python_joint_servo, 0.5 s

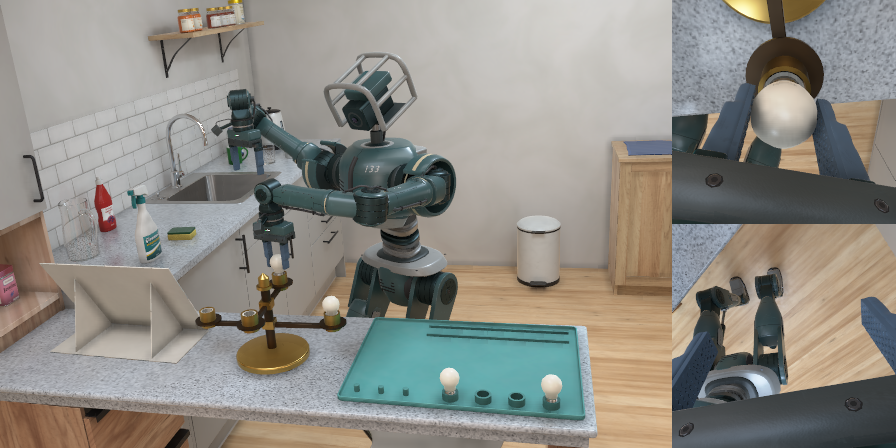R joints 154 55 -115 108 -48 107 -129, 330 -262 437, 0 0 -100, 0 -100 0, 110. L joints 95 12 -87 87 -85 95 88, 449 -11 223, -1 1 -100, 22 -98 -1, 43. Torso joints 428. Base. Camera 1530 1430 920, -64 -70 -32, -72 69 -9
right.servo_j([2.686, 0.965, -2.014, 1.893, -0.843, 1.867, -2.243])
right.gripper.move(0.110)
left.servo_j([1.665, 0.203, -1.521, 1.513, -1.475, 1.652, 1.537])
left.gripper.move(0.043)
torso.move(0.428)
base.move(0.000, 0.000, 0.000)

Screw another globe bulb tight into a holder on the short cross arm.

right.servo_j([2.685, 0.964, -2.014, 1.891, -0.843, 1.867, -2.244])
left.servo_j([1.638, 0.208, -1.491, 1.521, -1.504, 1.665, 0.367])
left.gripper.move(0.040)
